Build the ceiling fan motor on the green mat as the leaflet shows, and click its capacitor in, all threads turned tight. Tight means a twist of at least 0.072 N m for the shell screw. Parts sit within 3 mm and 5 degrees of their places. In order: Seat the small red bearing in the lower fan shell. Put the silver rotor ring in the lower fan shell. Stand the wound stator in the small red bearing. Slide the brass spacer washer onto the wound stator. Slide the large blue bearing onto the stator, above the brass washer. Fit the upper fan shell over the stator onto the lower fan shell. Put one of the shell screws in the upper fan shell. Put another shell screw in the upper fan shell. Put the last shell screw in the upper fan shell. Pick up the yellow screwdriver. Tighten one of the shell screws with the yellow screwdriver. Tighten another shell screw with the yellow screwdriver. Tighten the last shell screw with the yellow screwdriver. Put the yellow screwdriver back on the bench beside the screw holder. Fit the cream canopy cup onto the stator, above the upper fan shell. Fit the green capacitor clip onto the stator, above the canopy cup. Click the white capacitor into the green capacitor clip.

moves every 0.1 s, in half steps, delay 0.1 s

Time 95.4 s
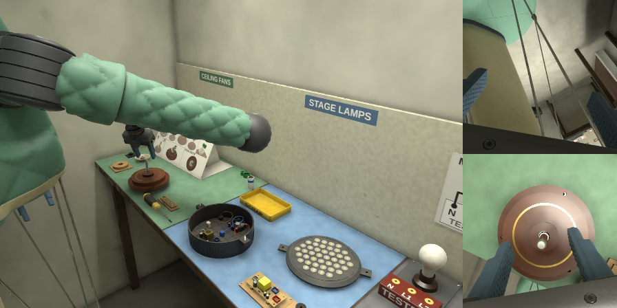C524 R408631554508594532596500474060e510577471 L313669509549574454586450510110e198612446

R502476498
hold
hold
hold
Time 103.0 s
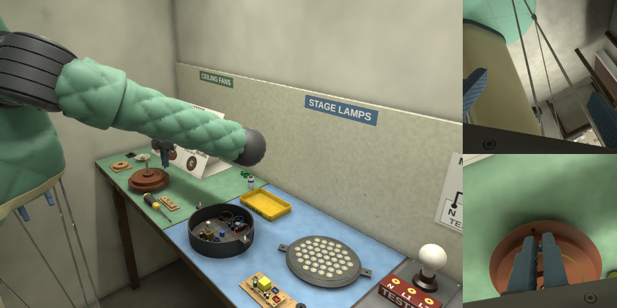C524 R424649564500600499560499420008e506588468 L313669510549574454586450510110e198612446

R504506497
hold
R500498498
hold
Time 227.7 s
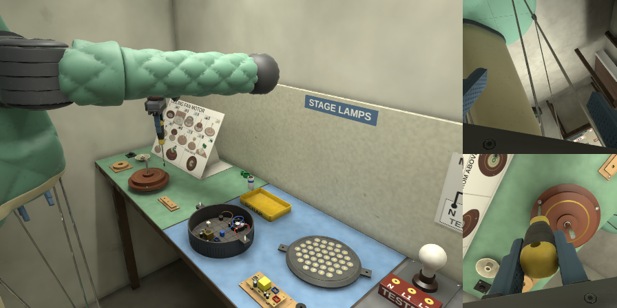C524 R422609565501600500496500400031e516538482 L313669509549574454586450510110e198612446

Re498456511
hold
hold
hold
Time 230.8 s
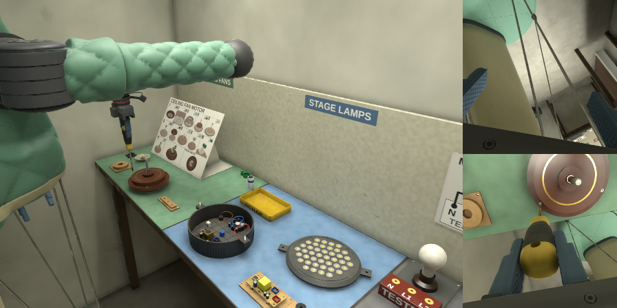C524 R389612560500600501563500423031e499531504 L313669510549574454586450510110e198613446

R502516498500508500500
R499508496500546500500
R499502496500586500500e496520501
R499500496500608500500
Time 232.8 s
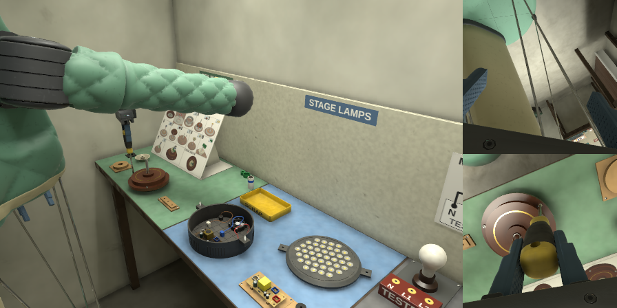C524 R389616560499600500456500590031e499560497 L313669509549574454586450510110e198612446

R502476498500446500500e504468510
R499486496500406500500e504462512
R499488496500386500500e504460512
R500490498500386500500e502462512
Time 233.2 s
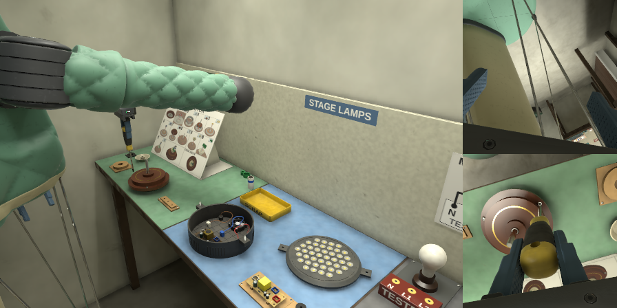C524 R390613560500600500433500574031e499556498 L313669510549574454586450510110e198612446

R502490498500384500500e500462512
R502492498500384500500e500468510
R501490496500386500500e498470511
R501490496500384500500e498468511
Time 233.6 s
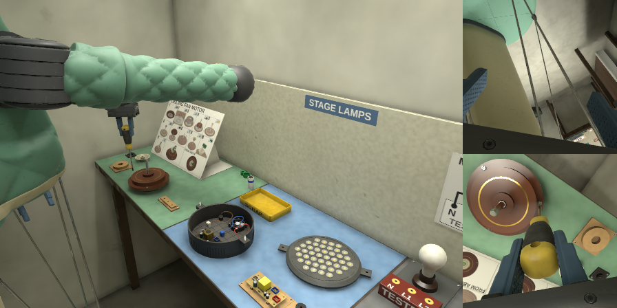C524 R389612560500600499400500501031e500548500 L313669510549574454586450510110e198612446

R500492498500386500500e496470511
R500496498500386500500e494474511
R501498496500386500500
R501496496500384500500
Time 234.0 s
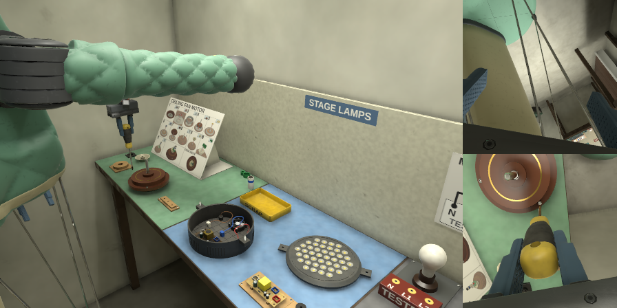C524 R389611560501600499433500426031e500541502 L313669509549574454586450510110e198612446

R501496496502384500500e497476507
R499498496502384500500
R500496498500386500500
R502496498500386500500e497476507
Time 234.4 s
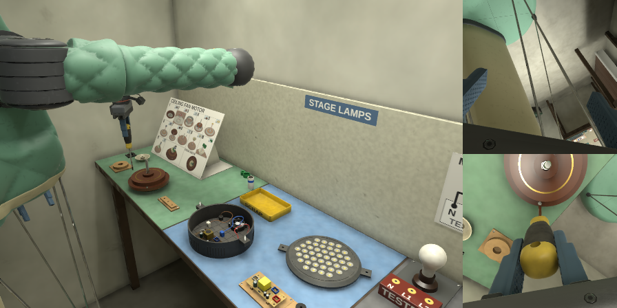C524 R389611560501600501511500401031e500536503 L313669510549574454586450510110e198612446

R502496498500384500500
R502496498502386500500
R501498496500386500500e493482507
R501496496500386500500
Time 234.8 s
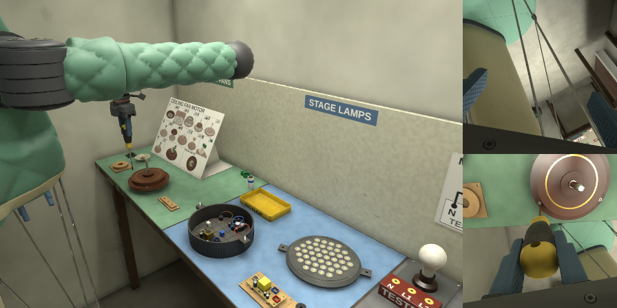C524 R389611560501600501581500441031e499531503 L313669510549574454586450510110e198612446

R500496498500390500500
R500498498500390500500e499482504
R502496498500394500500
R502494498502430500500
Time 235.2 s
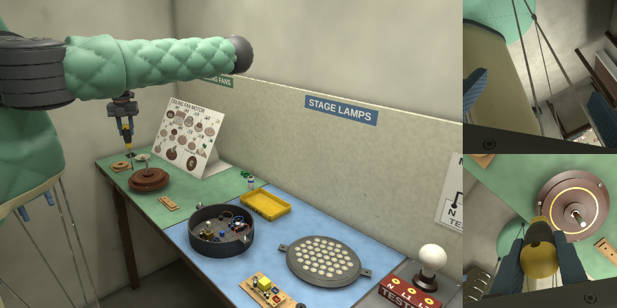C524 R389611560500600501598500518031e499527504 L313669509549574454586450510110e198612446

R501496496500472500500
R501498496500494500500
hold
hold
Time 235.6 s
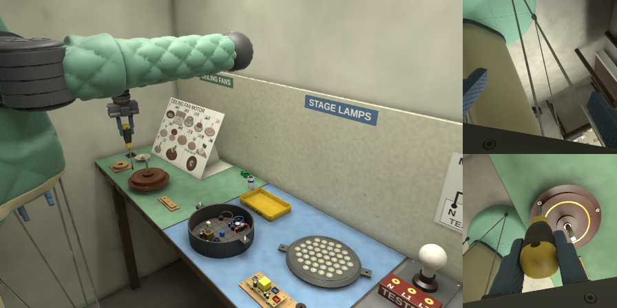C524 R390611560500600501588500548031e499526504 L313669509549574454586450510110e198612446

R499500496
R499506496
R501514496
R502520498
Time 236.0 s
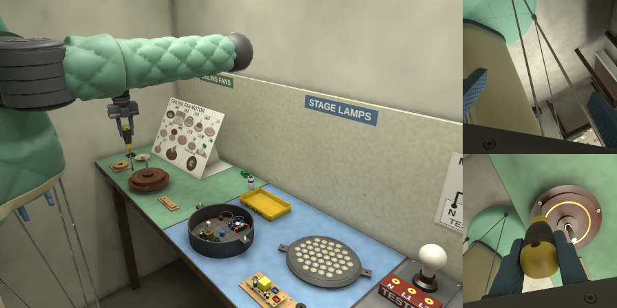C524 R389612560500600501588500548031e499526504 L313669510549574454586450510110e198612446

R502520498
R500518498500506502500
R499510496500542502500e498518500
R501502496500586500500e498518500
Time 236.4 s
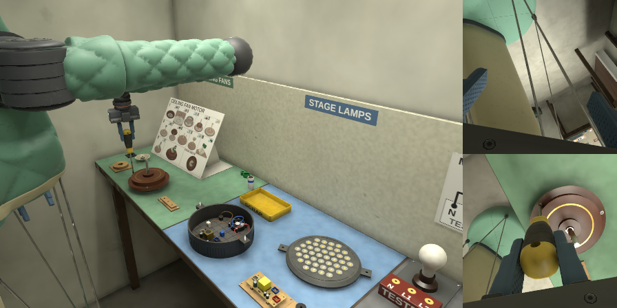C524 R390616560499600501590500544031e499529504 L313669510549574454586450510110e198612446

R501500496500610500500
R499500496500614500500
R499500496500616500500e500528498
R500500498500618500500
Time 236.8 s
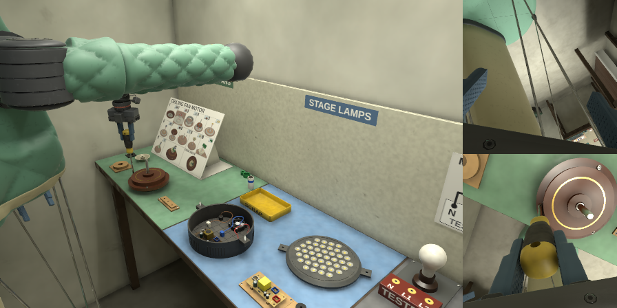C524 R389616560500600501595500469031e499533504 L313669509549574454586450510110e198612446

R502500498500616502500
R501500496500616502500e501532494
R501500496500614500500
R500500498500614500500
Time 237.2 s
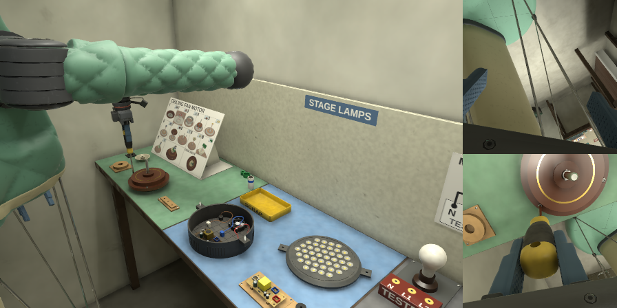C524 R390616560501600501539500408031e499539502 L313669509549574454586450510110e198612446

R500500498500616500500
R500500498500618500500e499536494
R501502496500616500500
R501502496500614502500e499534492
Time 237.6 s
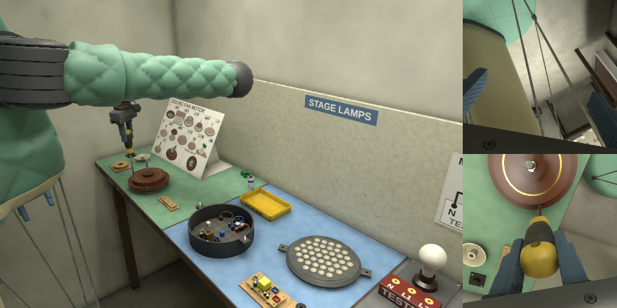C524 R389616560501600500458500409031e499546501 L313669510549574454586450510110e198612446

R501502496500614502500
R502502498500618500500
R502502498500618500500
R502502498500618500500e494540491
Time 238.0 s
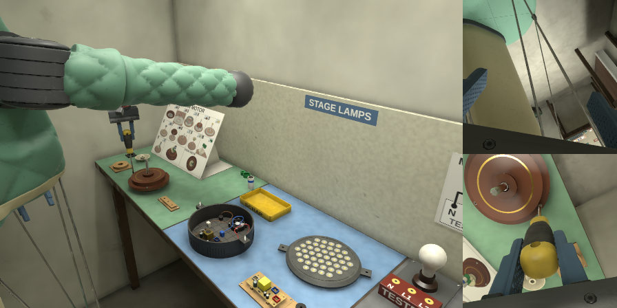C524 R389616560500600499405500470031e499553499 L313669509549574454586450510110e198612446

R502502498500616500500
R501502496500614500500
R501502496502616500500e494542489
R501502496500616500500
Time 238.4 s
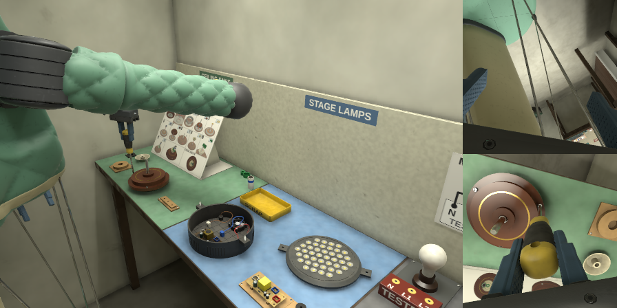C524 R389617560500600499414500551031e498561497 L313669510549574454586450510110e198612446

R502500498500614502500
R501490496500580500500e495526493
R501478496500532500500e498498502
R502474498500470500500e502476510
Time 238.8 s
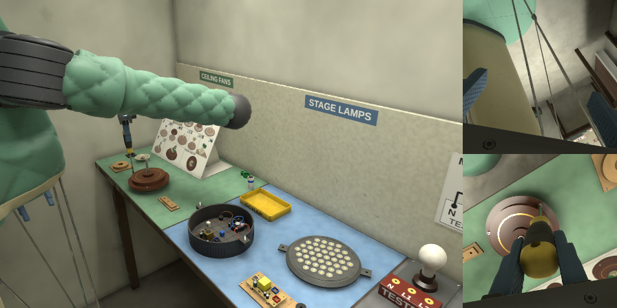C524 R389616560499600500463500593031e497568495 L313669510549574454586450510110e198612446

R500482498500418500500e504466514
R499488496500392500500e508458513
R501492496500386500500e504460514
R502490498500386500500e506460511
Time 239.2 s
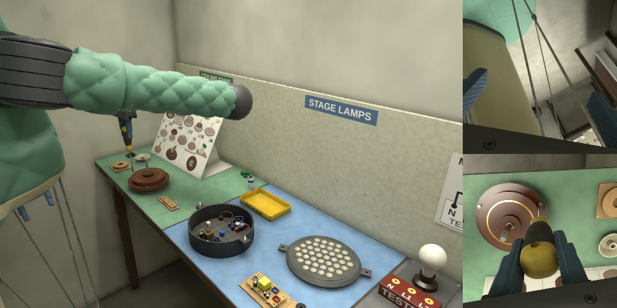C524 R389613560500600499418500558031e498562497 L313669510549574454586450510110e198612446

R502490498500384500500e502464512
R500490498500384500500e502464512
R499492496500386500500e500464512
R499492496500384500500e500464512
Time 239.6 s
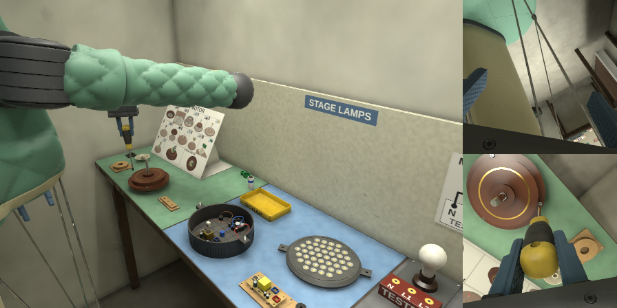C524 R389612560500600499402500478031e499554499 L313669509549574454586450510110e198612446

R502494498500384500500e500466510
R502496498500384500500
R502496498502384500500
R499498496502386500500
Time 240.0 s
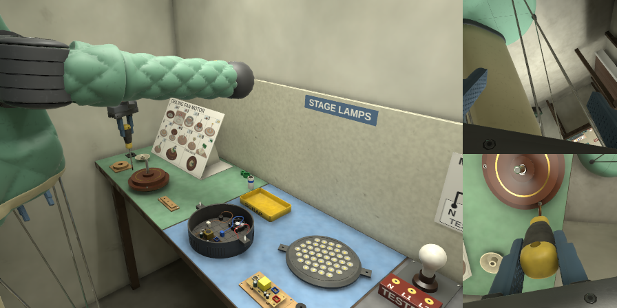C524 R389611560501600499452500412031e500546501 L313669510549574454586450510110e198612446

R499496496500386500500e496472511
R501496496500386500500
R502496498500384500500
R502496498500384500500e499472506
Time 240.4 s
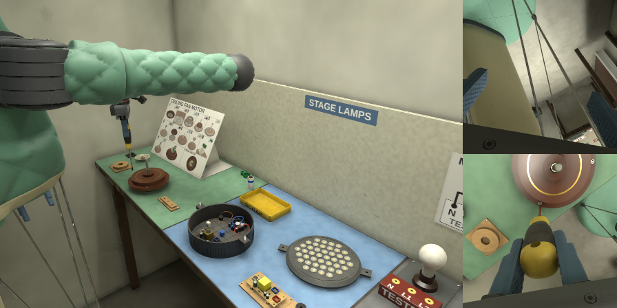C524 R389611560500600500533500406031e500541502 L313669510549574454586450510110e198612446

R499498496502384500500
R500496498502384500500
R501498496500384500500
R502496498500384500500e497474507
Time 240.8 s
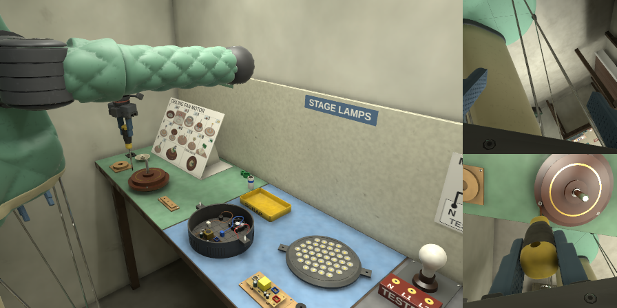C524 R389611560500600501592500462031e500535503 L313669509549574454586450510110e198612446

R502496498500388500500
R499496496500390500500
R499496496500416500500
R501496496502460500500
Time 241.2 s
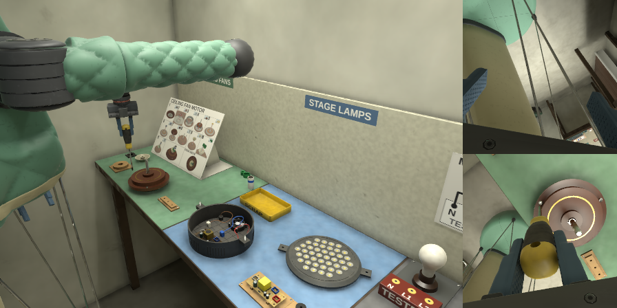C524 R389611560499600501592500539031e500530503 L313669510549574454586450510110e198612446

hold
hold
hold
R500500498
R500506498
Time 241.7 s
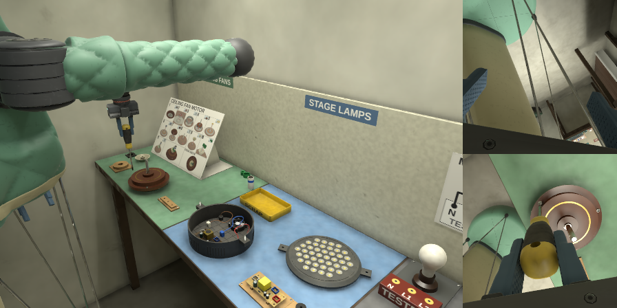C524 R390611560499600501588500548031e500530503 L313669509549574454586450510110e198612446

R502514498
R502520498
R502520498
R500518498500506500500
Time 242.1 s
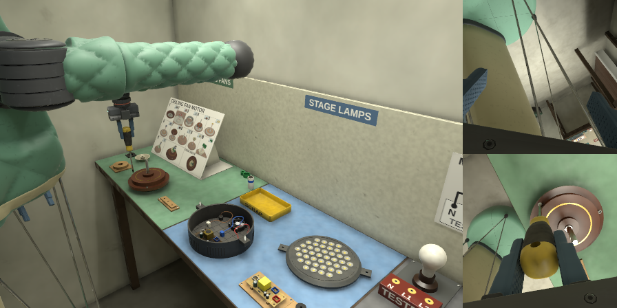C524 R390614560500600501588500548031e499532503 L313669510549574454586450510110e198612446

R500510498500546500500e496514503
R500502498500588500500e498518500
R501500496500612500500
R501500496500618502500
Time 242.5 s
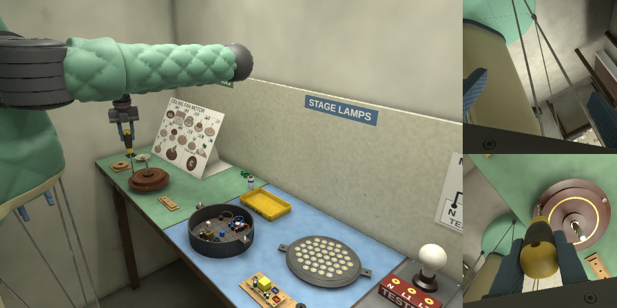C524 R389617560500600501598500519031e499534504 L313669509549574454586450510110e198612446

R501500496500614502500
R499502496500614500500e496532499
R499502496500618500500
R500502498500616500500
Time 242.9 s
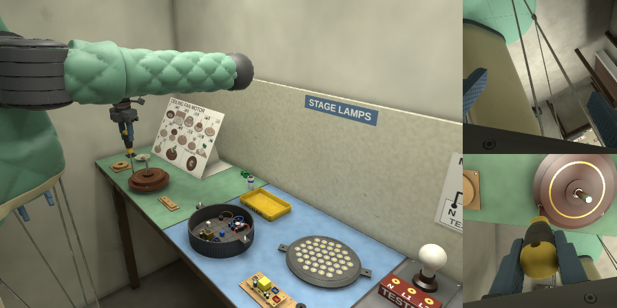C524 R389617560501600501579500439031e499541502 L313669509549574454586450510110e198612446

R502502498500616502500e497534494
R502502498500614502500
R501502496502616500500
R501502496500618500500
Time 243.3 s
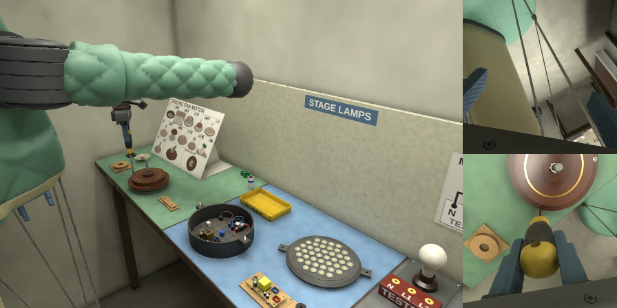C524 R389617560501600500508500400031e499547501 L313669509549574454586450510110e198612446

R502502498500618502500e496540490
R502502498500618502500
R501502496500618500500
R501502496500616500500
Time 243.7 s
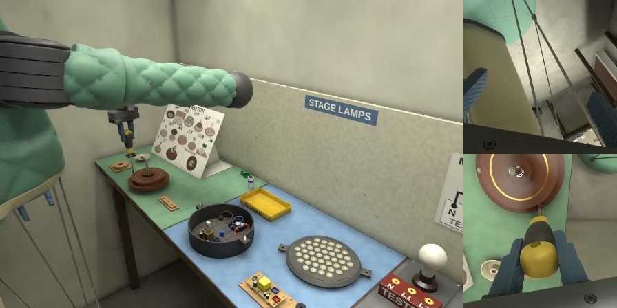C524 R389617560501600499431500428031e499554499 L313669509549574454586450510110e198612446

R502502498500616500500e496542488
R502502498500616502500
R502502498500618500500
R501502496500616500500e494542487
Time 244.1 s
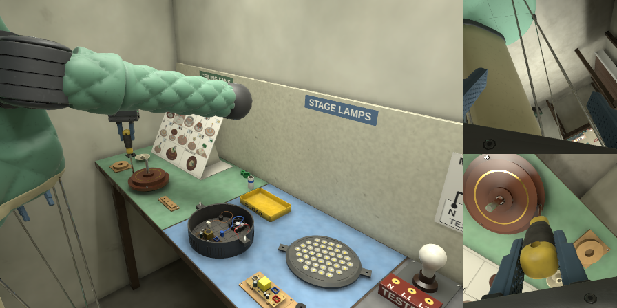C524 R389617560500600499400500504031e498563497 L313669509549574454586450510110e198612446

R501502496500618502500
R501502496500614502500
R502500498500610500500
R502490498500576500500e491526495
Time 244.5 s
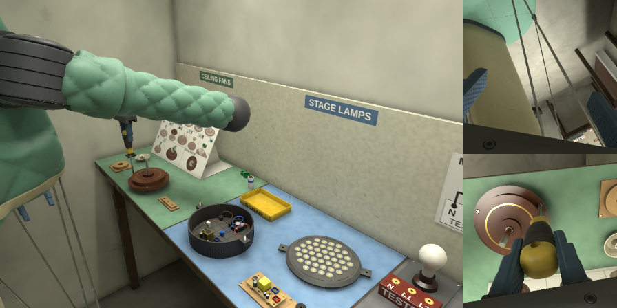C524 R389617560499600499435500576031e496572494 L313669509549574454586450510110e198612446

R502478498500528502500e498498502
R501474496500466502500
R501482496500416500500
R501488496500390500500
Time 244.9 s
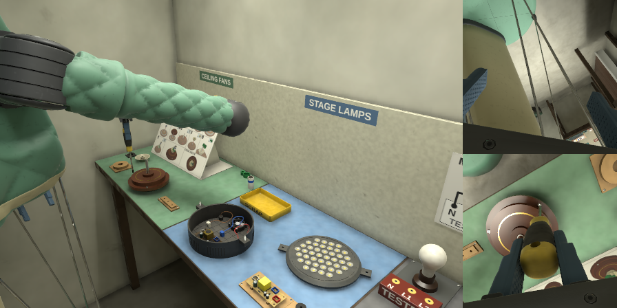C524 R389614560499600499454500589031e496573493 L313669510549574454586450510110e198612446

R500490498500386500500e509452517
R500490498500386500500e507452517
R502490498502384500500e505454515
R501492496500386500500e506462511
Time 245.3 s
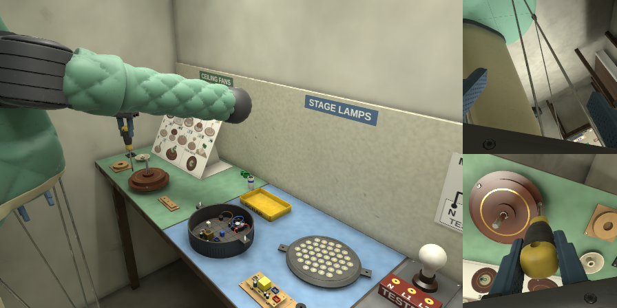C524 R389612560500600499404500527031e498563497 L313669509549574454586450510110e198612446

R501490496500384500500e500462514
R501492496500386500500e502464512
R500494498500386500500e502464512
R500496498500384500500
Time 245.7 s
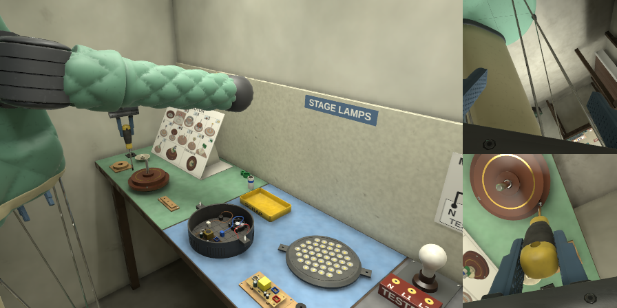C524 R389611560500600499415500447031e499555499 L313669509549574454586450510110e198612446

R500496498500386500500
R501498496500384500500
R501498496500384500500e501468508
R501496496502386502500
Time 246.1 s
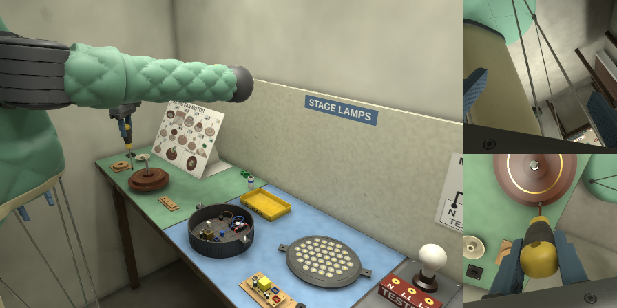C524 R389611560501600499483500401031e499548500 L313669510549574454586450510110e198612446

R499496496500386500500
R502496498500386500500e497472509
R502496498500384500500
R502496498502384502500
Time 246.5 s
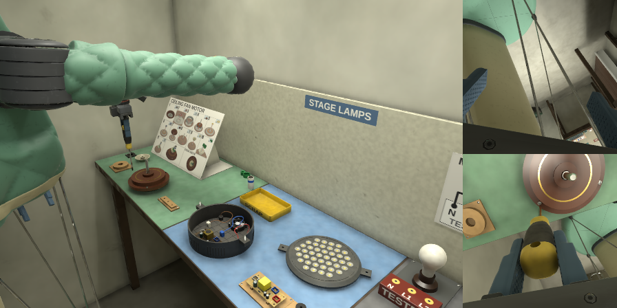C524 R389611560501600500562500421031e500542502 L313669509549574454586450510110e198612446

R499498496500386500500
R502496498500386500500e499472506
R502496498500386500500
R501496496500390500500
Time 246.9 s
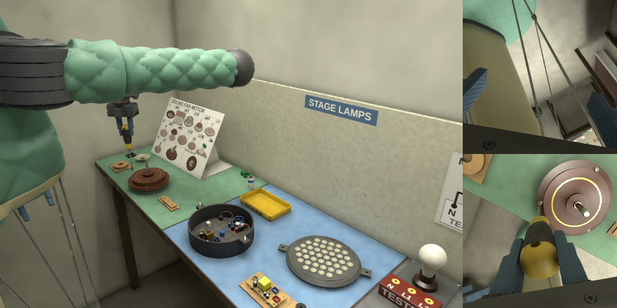C524 R389611560500600501600500494031e500536502 L313669509549574454586450510110e198612446

R499496496500420500500
R500496498502462500500
hold
hold
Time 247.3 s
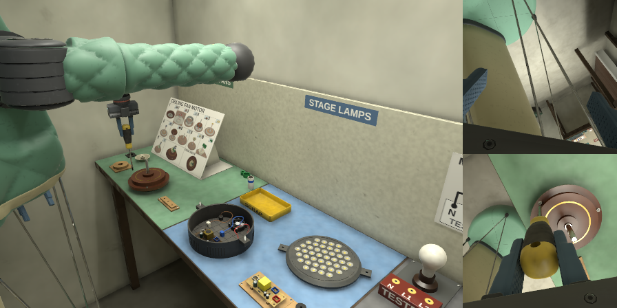C524 R389611560500600501588500548031e500533503 L313669510549574454586450510110e198612446

R501500496
R502506498
R502514498
R502520498
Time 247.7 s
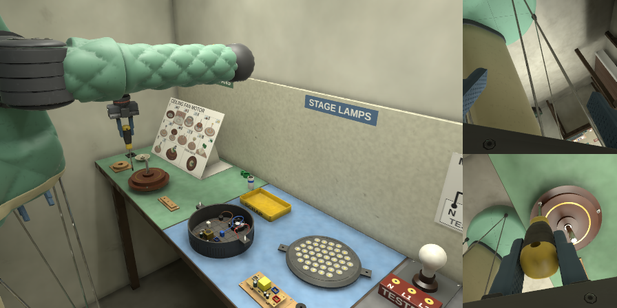C524 R389612560500600501588500548031e500534503 L313669509549574454586450510110e198612446

R499520496
R499516496500508500500
R499508496500546500500e494516503
R500502498500588502500e500518498
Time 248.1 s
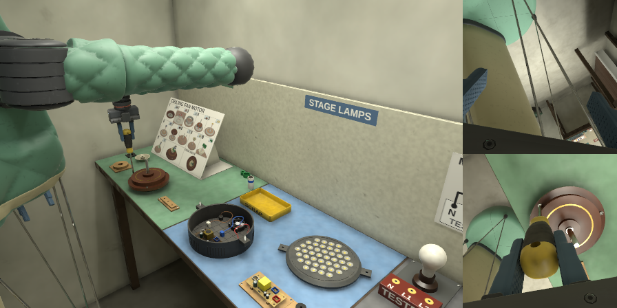C524 R389617560500600501589500546031e499537503 L313669510549574454586450510110e198612446

R502500498500610502500
R502500498500616500500
R500500498500616500500
R500500498500616500500
